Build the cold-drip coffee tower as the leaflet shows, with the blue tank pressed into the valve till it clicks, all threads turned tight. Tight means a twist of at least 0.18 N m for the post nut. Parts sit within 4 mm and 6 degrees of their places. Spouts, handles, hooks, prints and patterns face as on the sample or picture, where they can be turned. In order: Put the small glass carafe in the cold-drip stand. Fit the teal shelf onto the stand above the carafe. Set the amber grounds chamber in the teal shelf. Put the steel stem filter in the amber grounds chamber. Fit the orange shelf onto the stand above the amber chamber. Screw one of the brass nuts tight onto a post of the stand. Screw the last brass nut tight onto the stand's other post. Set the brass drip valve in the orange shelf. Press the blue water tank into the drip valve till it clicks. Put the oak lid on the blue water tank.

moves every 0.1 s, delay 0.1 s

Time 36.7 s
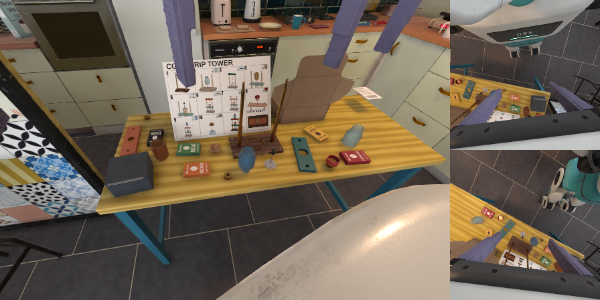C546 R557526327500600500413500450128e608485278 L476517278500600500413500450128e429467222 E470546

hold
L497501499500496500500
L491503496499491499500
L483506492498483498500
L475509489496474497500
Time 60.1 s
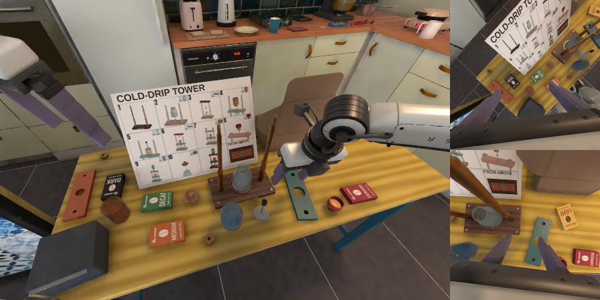C546 R547608321497598522599500516071e612527268 L428557314508598519592500461128e369516254 E508546

R525510505487508499500
R520509504490506499500
R513506502493504499500
hold
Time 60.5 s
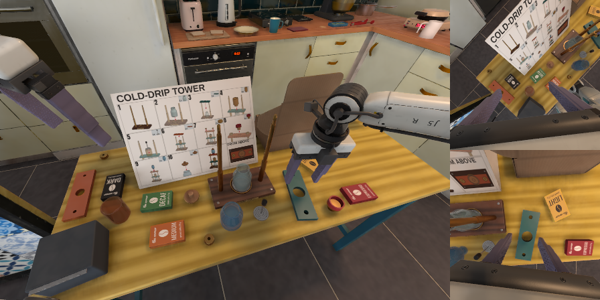C546 R558612323500600502600500504071e610529270 L428557314508598519592500461128e369516254 E508546

hold
hold
hold
R500503500500500500510
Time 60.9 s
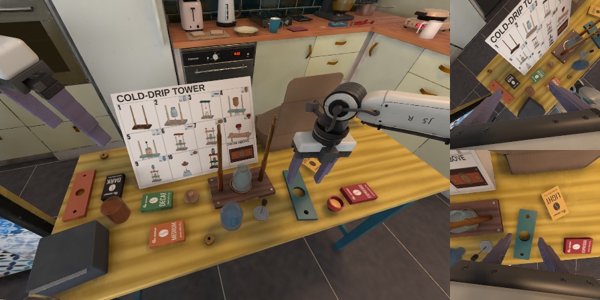C546 R559613323500600500600500503071e610530270 L428557314508598519592500461128e369516254 E508546

R500507500
R500510501
R500511501501500500500
R500514500
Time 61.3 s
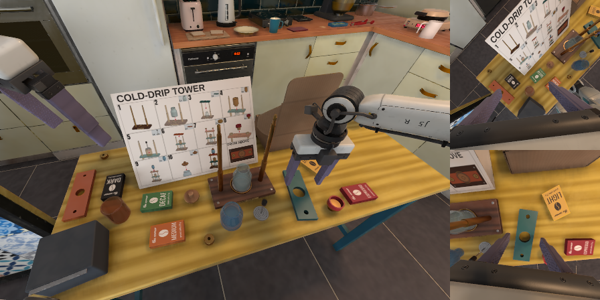C546 R559615324500600500600500503081e609531270 L428557314508598519592500461128e369516254 E508546

R501517500
R500518501
R500518500
R500515500e497503503
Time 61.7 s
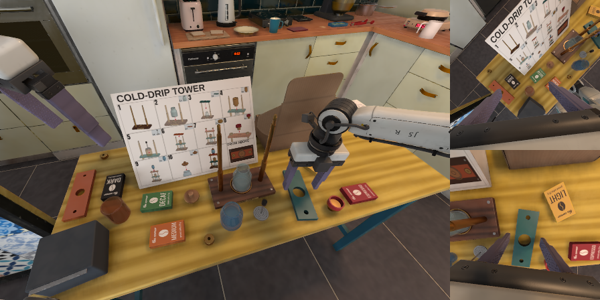C546 R559622324500600500600500503081e609534271 L428557314508598519592500461128e369516254 E508546

R500512500
R500506500
R500502500
hold
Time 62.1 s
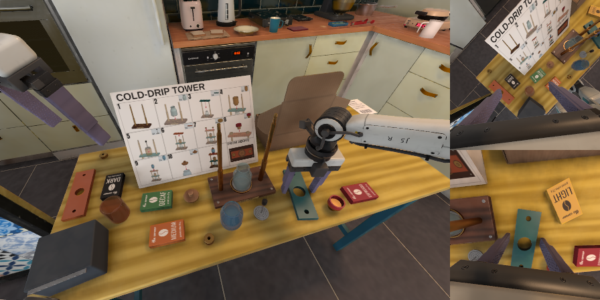C546 R559627324500600500600500503081e608535272 L428557314508598519592500461128e369516254 E508546

hold
R500500500500500500466
hold
hold
hold
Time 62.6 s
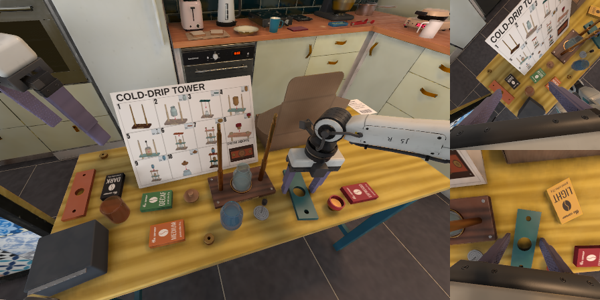C546 R559627324500600500600500503069e608535272 L428557314508598519592500461128e369516254 E508546

hold
hold
R500497500
R500491500
R499482500500499500500
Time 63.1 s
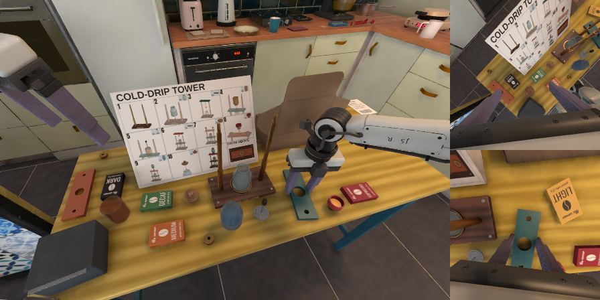C546 R559627324500600500600500503057e608535272 L428557314508598519592500461128e369516254 E508546

R498472498500497500500
R496464494500491500500
R492459489500483500500
R488458485499476500500
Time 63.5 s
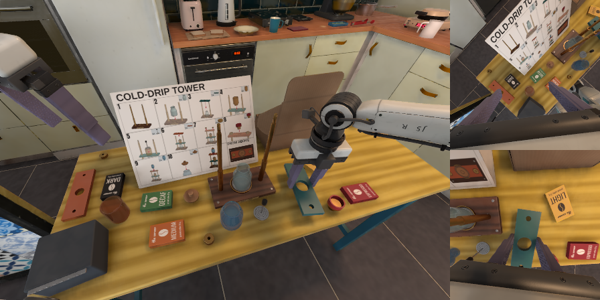C546 R558615322500600501600500510057e610530270 L428557314508598519592500461128e369516254 E508546

R486460482499472500500
R485462481499471500500
R484463481499470500500
R483463483499470500500
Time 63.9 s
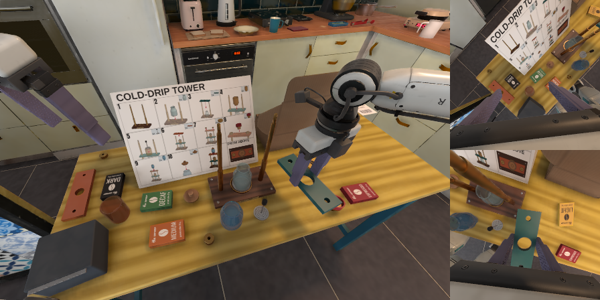C546 R553597315500600501588500548057e611522268 L428557314508598519592500461128e369516254 E508546

R481463485500470500500e493482502
R479463488500470500500e490482504
R477464492499470500500e485482507
R474465496499470500500
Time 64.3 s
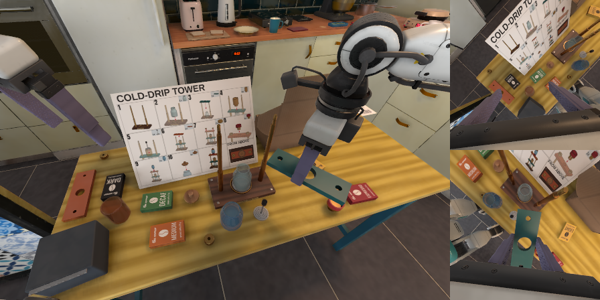C546 R544582309500600501557499582057e609515268 L428557314508598519592500461128e369516254 E508546

R470464500500470500500
R467465504500470500500
R465466509500471500500
R464470513500473500500
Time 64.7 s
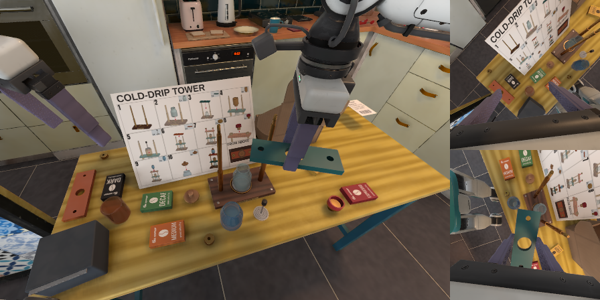C546 R532566308500600500514500599057e598508274 L428557314508598519592500461128e369516254 E508546

R466474516500476500500
R471480515501481500500
R479486511501487500500
R489492506501493500500
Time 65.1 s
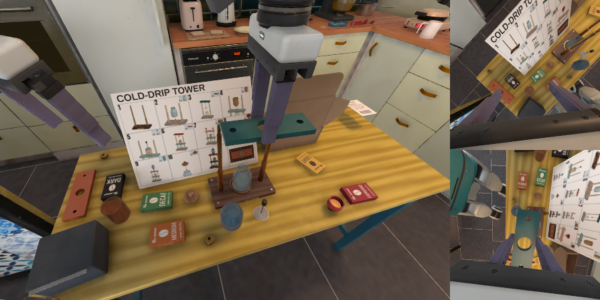C546 R517554314500600499478501598057e581504279 L428557314508598519592500461128e369516254 E508546

R496497503
hold
hold
hold
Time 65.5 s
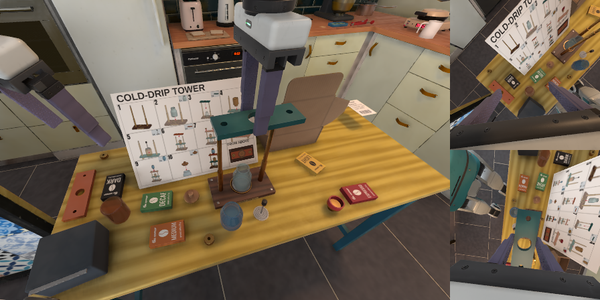C546 R514552316500600500472500596057e577503280 L428557314508598519592500461128e369516254 E508546

R499501506
R497503513
R495505517
R495505518500500501500
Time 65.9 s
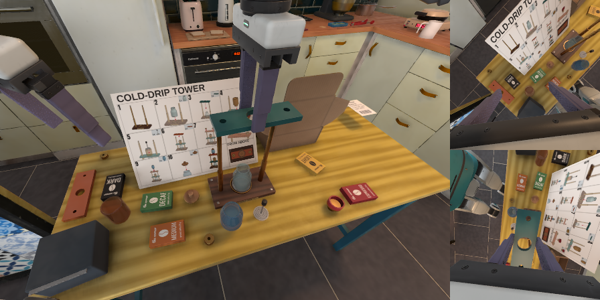C546 R513553319500600500472500596057e576504281 L428557314508598519592500461128e369516254 E508546

R495506517
R496506515
R498506509
R499506503
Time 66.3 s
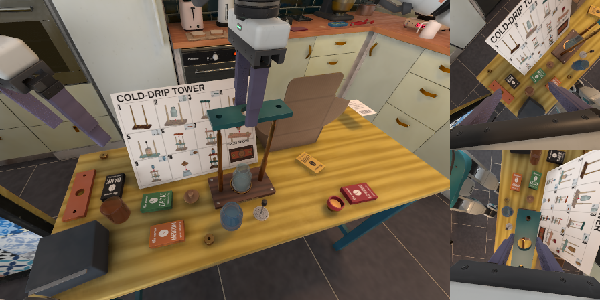C546 R511556326499600500472500596057e570506283 L428557314508598519592500461128e369516254 E508546

R500507500
R501507500
R500508500
R500509500
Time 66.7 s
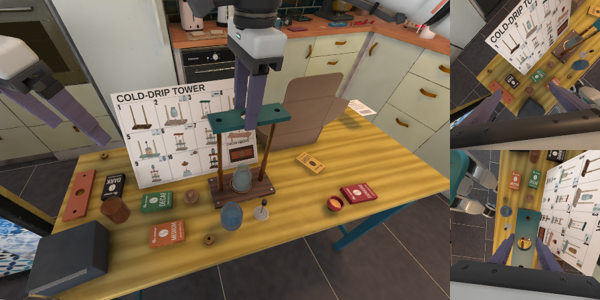C546 R511559327499600500472500596057e571507283 L428557314508598519592500461128e369516254 E508546

R500510500
R500509500
R500506500
hold
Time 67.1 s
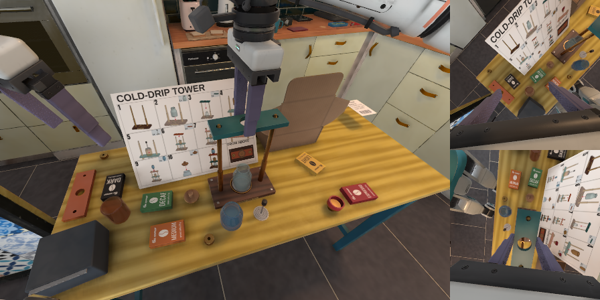C546 R511563327499600500472500596057e572509284 L428557314508598519592500461128e369516254 E508546

hold
hold
R499502500499501500500
R499505500
R499505500
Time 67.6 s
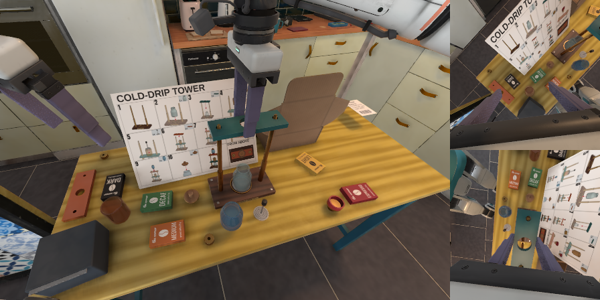C546 R511564327499600499473501596057e572510284 L428557314508598519592500461128e369516254 E508546

hold
R500500499
hold
R501501500
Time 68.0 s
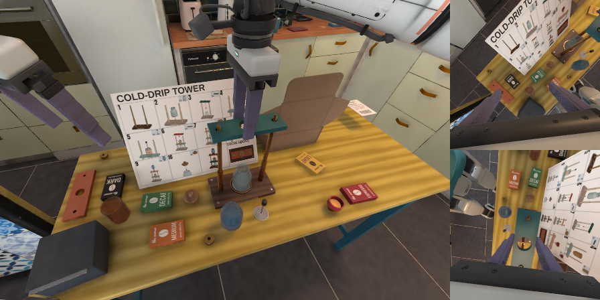C546 R511565327499600499473501596057e571511284 L428557314508598519592500461128e369516254 E508546

hold
R501501501
R500501501
hold
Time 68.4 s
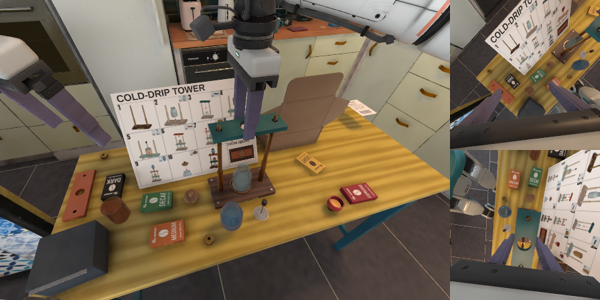C546 R511565327499600499473501596057e572511284 L428557314508598519592500461128e369516254 E508546

R499501500
R499501500
R499502499
R500508500
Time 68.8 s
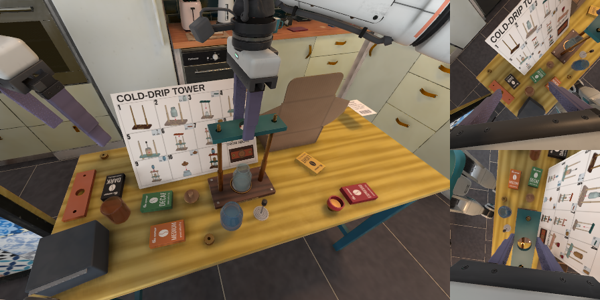C546 R511566327499600499473501596057e572511284 L428557314508598519592500461128e369516254 E508546

R500516500
R500525500
R500532500
R500535500
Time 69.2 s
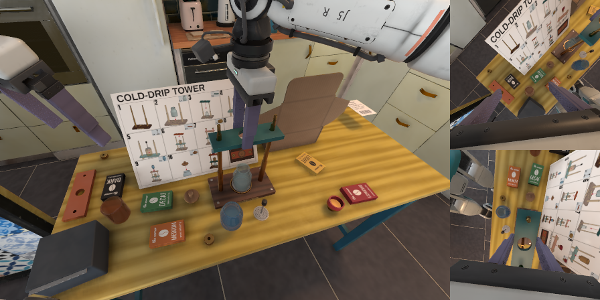C546 R511574327499600499473500596057e573514285 L428557314508598519592500461128e369516254 E508546

R500536500
R500536500e503514502
R500534500
R500527500
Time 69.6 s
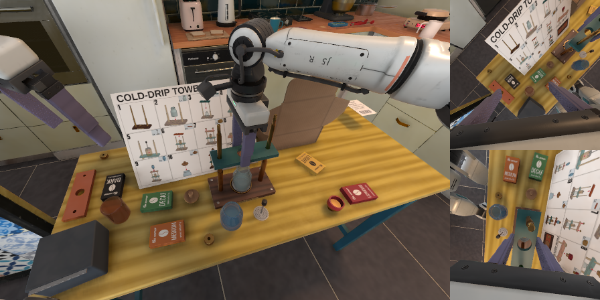C546 R511590327499600499473501596057e574521286 L428557314508598519592500461128e369516254 E508546

R500521500
R500515500
R500510500
R500504500
